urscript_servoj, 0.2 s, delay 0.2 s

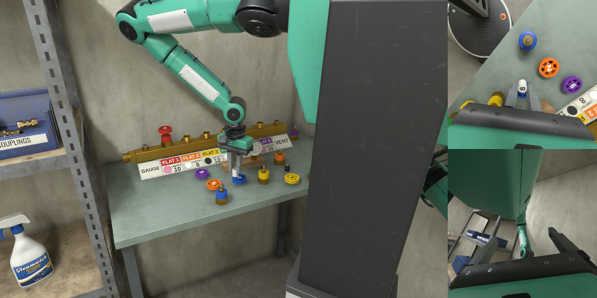R joints -39 1 -19 121 116 -88 49, 158 25 331, -13 79 60, 90 -16 41, 110. L joints 55 83 -119 128 36 -48 63, 226 407 78, 0 0 -100, 9 100 0, 18. Torso joints 883. Base. Camera -581 -16 609, 77 45 -45, 49 -87 -2
servoj([-0.6733, 0.0206, -0.3322, 2.1070, 2.0332, -1.5301, 0.8638]) # right
rq_move(0) # right
servoj([0.9517, 1.4542, -2.0802, 2.2296, 0.6203, -0.8369, 1.1015]) # left
rq_move(212) # left
set_torso([0.883])
set_base([0.000, 0.000, 0.0000])

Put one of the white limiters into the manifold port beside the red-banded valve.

servoj([1.0255, 1.6500, -1.9693, 2.1432, 0.9658, -0.7970, 0.8006]) # left
rq_move(221) # left
set_base([0.000, 0.000, -0.0004])
